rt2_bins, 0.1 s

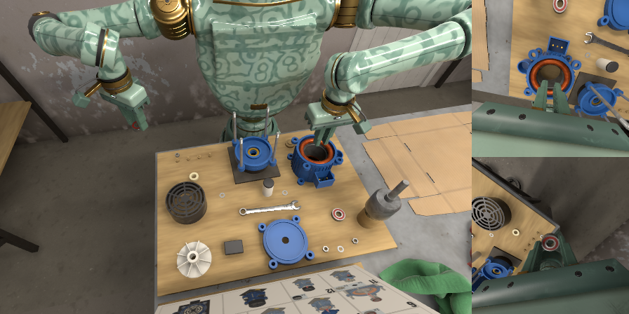R 326 -349 1011, -1 0 -100, -55 -83 0, 33. L 389 133 966, 0 0 -100, 13 -99 0, 13. Base. Camera 800 -112 1483, -59 2 -81, 7 100 -2

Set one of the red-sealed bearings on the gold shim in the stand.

0 129 132 128 128 128 143 202 128 128 128 128 128 128 226 128 128 128
